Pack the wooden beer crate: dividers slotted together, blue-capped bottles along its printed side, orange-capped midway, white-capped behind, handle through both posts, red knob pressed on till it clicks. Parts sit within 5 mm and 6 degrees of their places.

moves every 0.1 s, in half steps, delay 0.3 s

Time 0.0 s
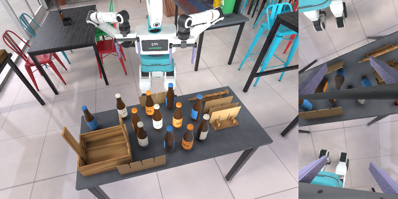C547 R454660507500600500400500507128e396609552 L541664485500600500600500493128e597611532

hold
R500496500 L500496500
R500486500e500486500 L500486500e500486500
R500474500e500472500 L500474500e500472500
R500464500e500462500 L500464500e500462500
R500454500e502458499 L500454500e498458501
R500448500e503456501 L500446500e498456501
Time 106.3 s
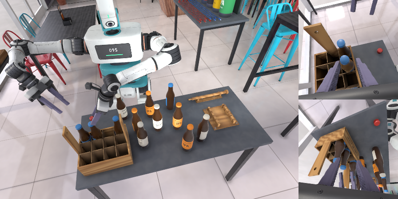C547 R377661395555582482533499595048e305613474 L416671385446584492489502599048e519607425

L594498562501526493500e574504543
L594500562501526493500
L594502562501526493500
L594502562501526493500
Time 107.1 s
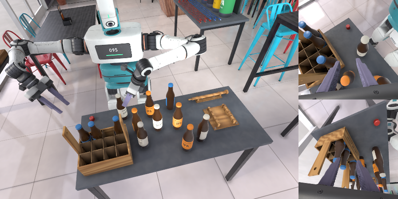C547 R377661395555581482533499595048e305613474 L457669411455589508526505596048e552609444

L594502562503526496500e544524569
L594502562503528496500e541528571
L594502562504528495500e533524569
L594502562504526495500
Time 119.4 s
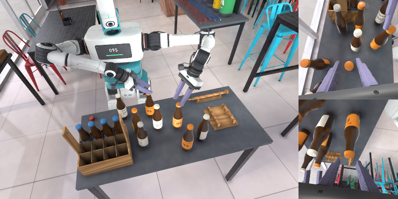C547 R488674435570571514481500598048e372598425 L526672407462591482457500590048e575625489

R500516500
hold
hold
hold
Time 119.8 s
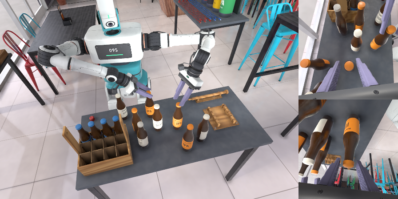C547 R488681435570570514481500598048e374600424 L526672407462591482457500590048e575625488

R500500500501500502460
R500500500501500502460
R500500500500500500460
hold
R500500500500500500467
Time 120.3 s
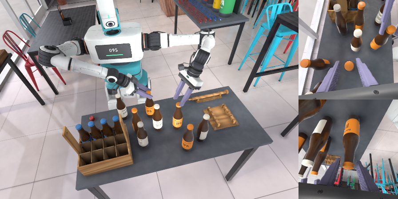C547 R488682435569571514481500598048e374600424 L526672407462591482457500590048e575625488

hold
R500486500
R500460500
R488432495 L500500500
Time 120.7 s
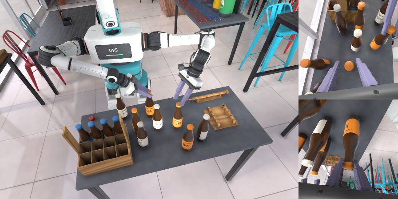C547 R488682435569571514481500598029e374600424 L526672407462591482457500590048e575625488

R461420489
R440422483
R432428476
R429432471
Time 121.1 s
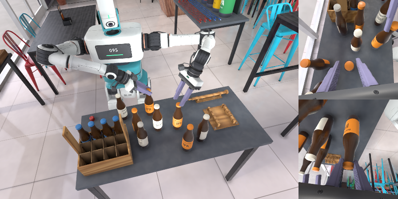C547 R487675434568572514481499598029e371598425 L526672406462591482457500590048e575625488

R429432466
R432430463
R436430458e444504526
R441428454e455502523
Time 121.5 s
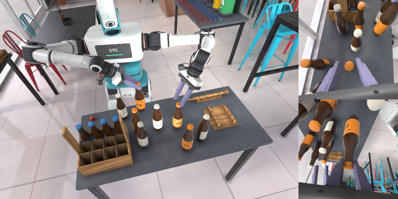C547 R473659430569572514481499598029e353598429 L526672406462591482457500590048e575625489

R447428448e467500519
R451426444e480496514
R456426439e491496509
R461426437498500496500e501494502
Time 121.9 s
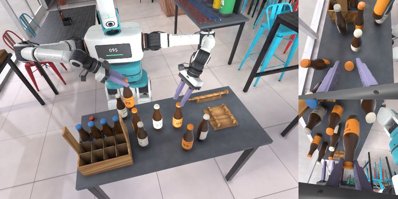C547 R458644421568571514481499598029e341599435 L526672406462591482457500590048e575624489

R466428432e513490495
R472430427e527488491
R478434421e542484485
R484442416
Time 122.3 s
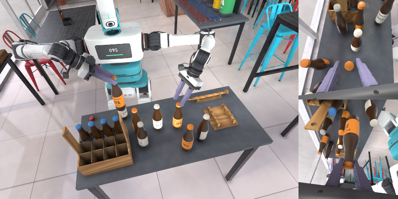C547 R448628408569571514480499598029e339597437 L526672406462591482457500590048e575624489

R490452411
R495486411
R501530419
R505566435
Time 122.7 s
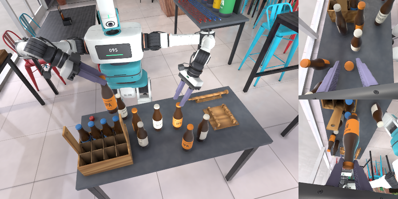C547 R442615392569571515480499598029e348594433 L526672406463591482457500590048e575624488

R503588453
R504596473
R505596488
R511586499e483534493
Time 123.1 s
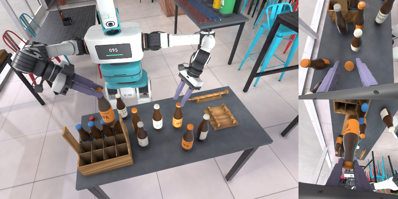C547 R442619375570570514480500598029e361598427 L526672406463591482457500590048e575624488

R518570504e489526496
R519552506e497522495
R514536506e500516496
R508522503e503508496
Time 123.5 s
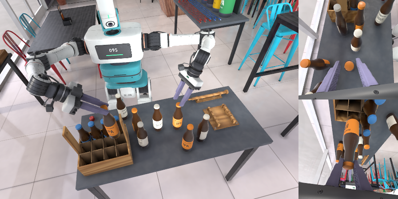C547 R443641371570570514481500598029e357608424 L526672406462591482457500590048e575624488

hold
R501498502
hold
hold
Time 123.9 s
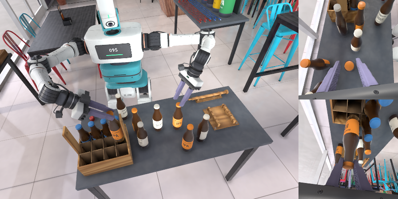C547 R447650372570571514481500598029e357612423 L526672406462591482457500590048e575624489

hold
R501510502 L500516500501498502500
R503526501 L500530500
R503542501 L501538502
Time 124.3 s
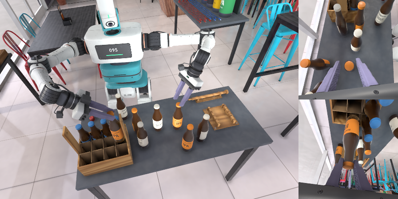C547 R447650372569571514481500598029e357612423 L526672406462591482457500590048e575624489

R501550502 L500536500
R499566503502500499500 L501532502
R500576500 L501526502
R500574500 L500514500
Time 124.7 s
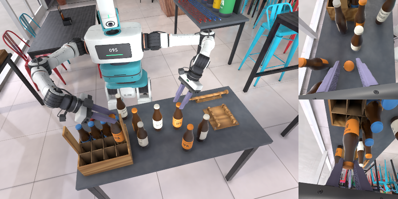C547 R448657372570571514481500598029e356615423 L526678406462591482456499590048e576625489

R501560502 L500504500
R499544503
R499532503e498510501
R500516500
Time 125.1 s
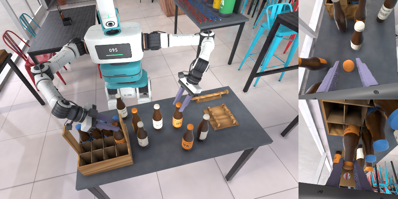C547 R448674372570570514481500598029e355623422 L526683406462591482456499590048e576626490

hold
hold
hold
R500502500500500500519 L500500500500500500460
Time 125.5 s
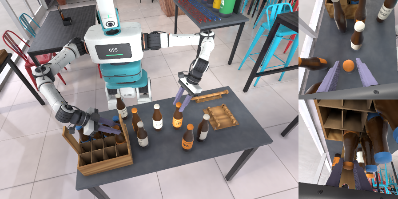C547 R448680372570570514481500598029e355626422 L526683406462591482456499590048e576626490

L500500500500500500460
L500500500500500500460
hold
L500500500500500500460
hold
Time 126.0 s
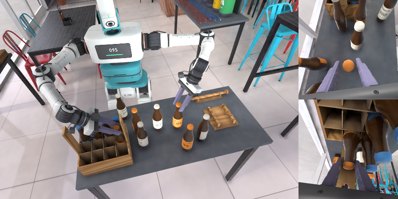C547 R448680372570570514481500598048e355626422 L526683406462591482456499590048e576626490

R498486501 L500484500
R498462501 L500456500
R481446498 L491426487
R452446498 L478408471497496499500
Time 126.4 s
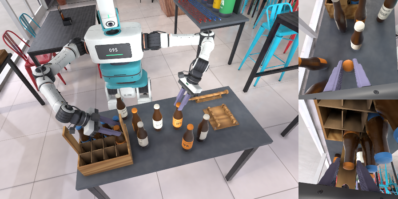C547 R448680372570570514481499598048e355626422 L526683407462591482456499590029e576627490

R426458500 L466408455497492499500
R411472505 L453416443497490499500
R406482514 L446424438500490500500e471434434
R406484527 L444426439500490500500e465434435
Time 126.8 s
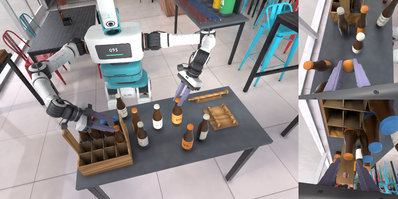C547 R441669371570570514481500598048e352622423 L523667402463591482454499589029e575622485

R414486544 L443426441497490499500e461440441
R425484560 L441426445497490499500e455440447
R439486574 L440424448497488499500
R455486583e432490566 L437422451497488499500
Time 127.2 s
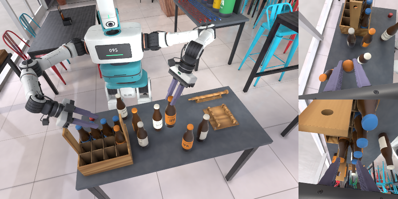C547 R420665376570570514481500598048e337620430 L511651389464591480448498585029e569608470

R471486589 L434422455497488499500
R484488587 L434424459498488501500
R493492575 L431424461498488501500
R500494561 L428426465497488499500
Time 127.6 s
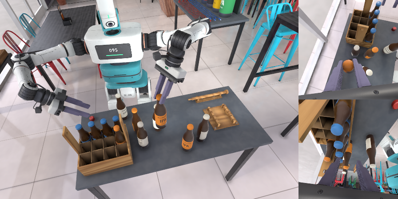C547 R409662392570570513481500598048e321619444 L497635378467591477441499581029e557595458

R502494548 L424428469497490499500
R501496538 L423428472498488501500
R501496524 L418430476498488501500
L414434481496488500500e404466484
